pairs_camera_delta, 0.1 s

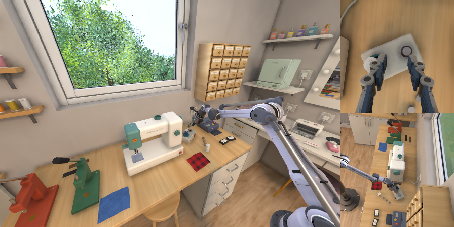R 178 99 959, -27 58 77, 84 -24 48, 37. Camera 657, 0 -89 -45

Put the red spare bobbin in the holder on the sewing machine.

position x=+6 y=+6 z=+35 rotation rx=+1.5 ry=+0.9 rz=+1.6 grip=-6
